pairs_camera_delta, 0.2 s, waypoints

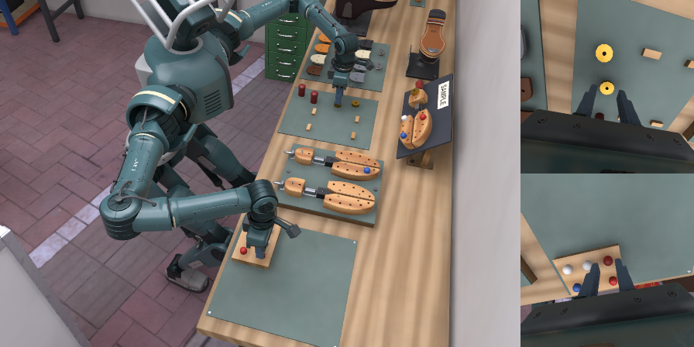R 5 192 1185, 1 67 74, -28 71 -65, 28. L 275 -267 1612, 1 67 74, -28 71 -64, 37. Base. Camera 1058, -1 -67 -74

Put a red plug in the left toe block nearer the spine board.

R: position x=+0 y=+1 z=+1 rotation rx=+0.0 ry=+0.3 rz=+0.4 grip=+1 | L: rotation rx=-0.7 ry=+0.3 rz=-0.3 | base forward=+0 left=+0 turn_left=+0.1
